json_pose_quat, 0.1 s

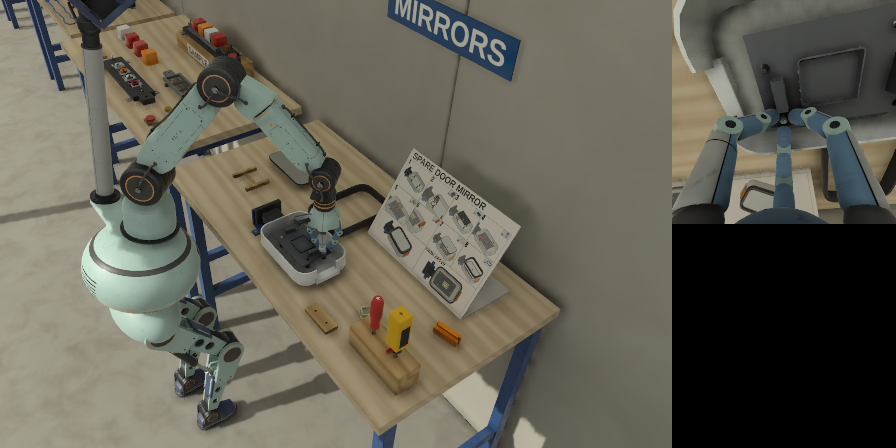R 314 -348 67, 0 0 -100, 68 73 0, 14, tips 0 -15 146, 13 7 146, -13 8 147. Base. Camera -457 -1350 1241, 48 59 -65, 79 -61 2
{"arm": {"position": [0.314, -0.348, 0.067], "rotation": [0.001, -0.366, -0.931, 0.000], "gripper": 0.014, "thumb": [0.000, -0.015, 0.146], "index": [0.013, 0.007, 0.146], "middle": [-0.013, 0.008, 0.147]}, "base": [0.000, 0.000, 0.000]}

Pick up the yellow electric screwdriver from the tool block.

{"arm": {"position": [0.314, -0.348, 0.071], "index": [0.013, 0.008, 0.147], "middle": [-0.013, 0.007, 0.147]}}
